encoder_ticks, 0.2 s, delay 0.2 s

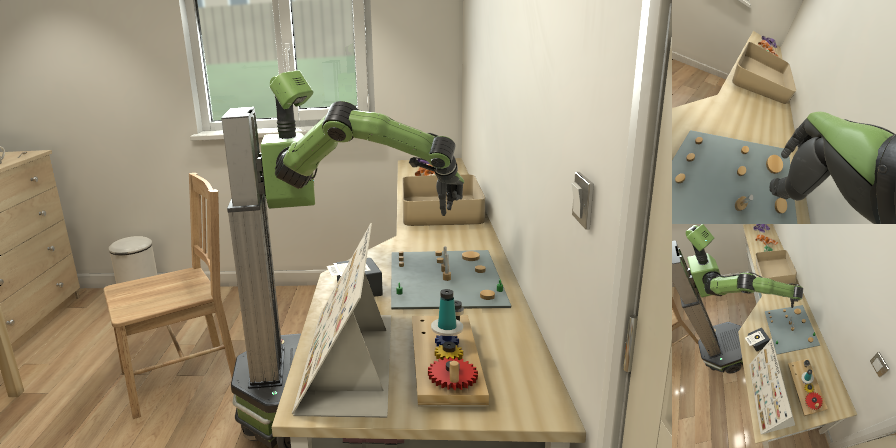R joints -33 134 77 60 93, 523 -382 205, -3 2 -100, 53 85 0, 21, tips 15 22 125, 15 72 125, 7 44 75, -10 40 66. Torso joints 545. Base. Camera 144 -1999 737, 3 95 -32, 100 -5 -6
1674,3573,2919,2733,3110,21,15,22,125,15,72,125,7,44,75,-10,40,66,545,0,0,2048

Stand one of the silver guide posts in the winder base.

1654,3498,2896,2700,3230,11,15,31,124,15,65,125,7,44,74,-10,40,66,545,0,0,2048
